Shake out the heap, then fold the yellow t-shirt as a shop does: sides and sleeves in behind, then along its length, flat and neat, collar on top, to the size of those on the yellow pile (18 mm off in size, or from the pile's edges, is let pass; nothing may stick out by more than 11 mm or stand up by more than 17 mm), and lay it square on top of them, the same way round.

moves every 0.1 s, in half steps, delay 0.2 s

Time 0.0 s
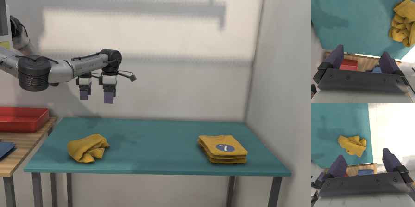C517 R456589545500600500506500400094e401550485 L408611630500600500506500400094e348594677

hold
R500496500 L500496500
R500484500e500484500 L500484500e500484500
R500470500e500468500 L500470500e500468500
R501456502e500456500 L502456499e500458500
R500448500e500454500 L500448500e504456500
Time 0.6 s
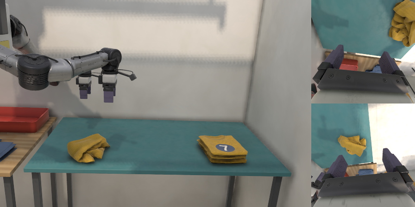C517 R456585545500600500506500400094e401547485 L408607630500600500506500400094e348590677

R500446500e500454500 L500448500e504456500
R500454500e500456500 L500454500e502458499
R500460500e500458500 L500460500e500458500
R500462500e500460500 L500462500e498458501
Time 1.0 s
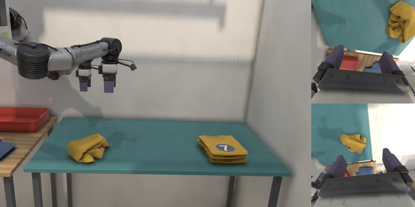C517 R456574545500600500506500400094e402537485 L408597630500600500506500400094e349581677

R500458500e500458500 L500458500e500458500
R500458500e500460500 L500458500e500458500
R500458500e500458500 L500458500e500458500
R500460500e500458500 L500460500e500458500
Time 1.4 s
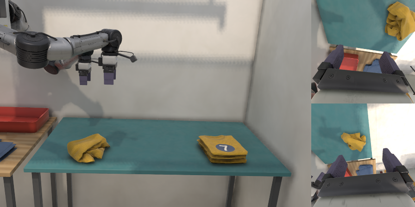C517 R456566545500600500506500400094e402528485 L408588630500600500506500400094e349572677

R500466500e500460500 L500466500e497460499
R500478500e498470501 L500478500e493468500
hold
hold
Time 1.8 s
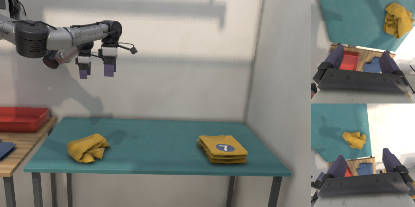C517 R456558545500600500506500400094e401520485 L408581630500600500506500400094e348564677

hold
hold
hold
R463516513 L477514497e488492522
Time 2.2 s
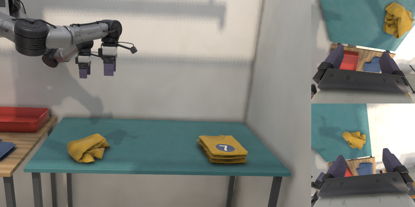C517 R456559546500600500506500400094e401520485 L408581630500600500506500400094e348564677

R425534527 L455530495e475482543
R403546533 L441540496e473476552
R407542531 L446538496e475476548
R521490499 L501498502
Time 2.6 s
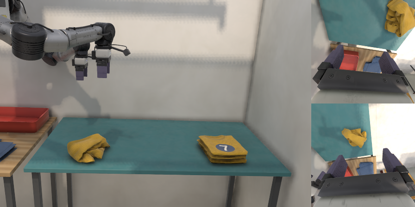C517 R441565550500600500506500400094e398525482 L402585628500600500506500400094e345561682

R558476483
hold
hold
hold
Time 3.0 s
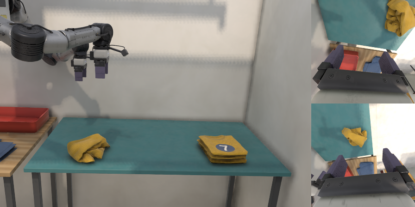C517 R446563549500600500506500400094e399525483 L403585628500600500506500400094e345562682

hold
L499502498
L494510494499502498500e490512492
L487522487496504498500e475524482
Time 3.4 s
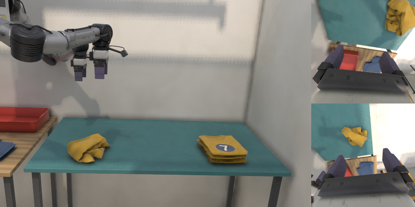C517 R446563549500600500506500400094e399525483 L402585628500600500506500400094e345562682

L480532479495504496500e462536472
L474540476495504496500e449542463
L464548475495504496500e437548454
L456552478496504498500e422548449
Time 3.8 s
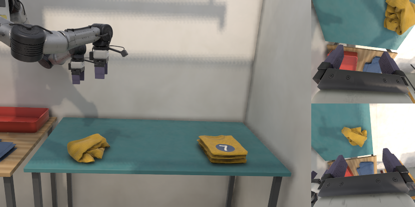C517 R446563549500600500506500400094e399525483 L398591625502600497503497400094e337569676

L449554482496502498500e412546444
L445554487e405540441
L438554491500498500500e401534438
L435550497503496501500e401524441
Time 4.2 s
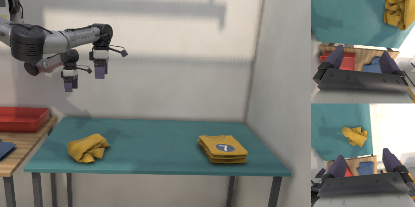C517 R446563549500600500506500400094e399525483 L386604621504600494502494400094e319578665

L435544505506496501500e406516445
L438538510507496503500e416508451
L447530509506496506500e430502458
L458522507505496504500e447498467
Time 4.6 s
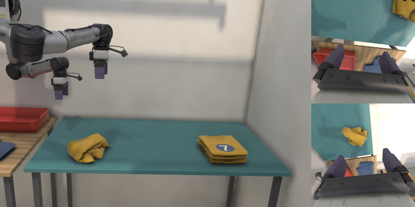C517 R446563549500600500506500400094e399525483 L374612621503600497504497400094e299582653

L471514506504498502500e463498478
L483508503
hold
L500500500501500502500
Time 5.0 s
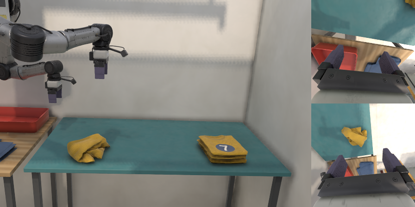C517 R446563549500600500506500400094e399525483 L368616623500600500506500400094e291582648

hold
hold
R462516511
R425532520
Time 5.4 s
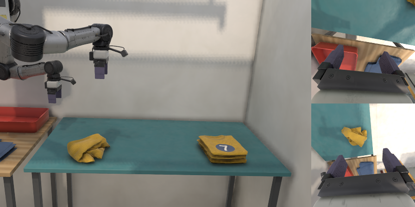C517 R446563549500600500506500400094e399525483 L368616623500600500506500400094e291582648

R405544525
R408542526
R410542525
R410540525e481532495
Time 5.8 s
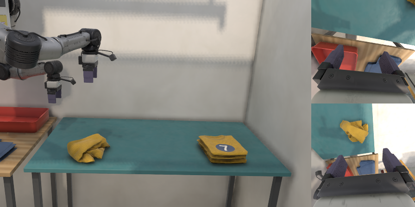C517 R429571554500600500506500400094e394532480 L368616623500600500506500400094e291582648

R408540526
R408540526
R408542526
R408542526
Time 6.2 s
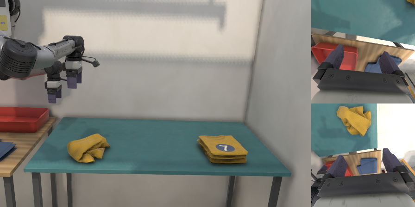C517 R407581560500600500506500400094e390540480 L368616623500600500506500400094e291582648

R410540525
R410540525
R410540525
R416538523e477536524
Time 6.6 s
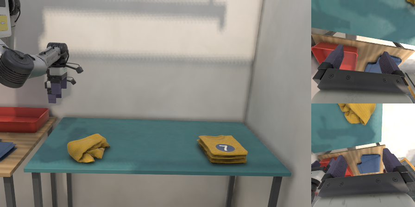C517 R388589565500600500506500400094e384549483 L368616623500600500506500400094e291582648

R446524515
hold
R500500500
hold
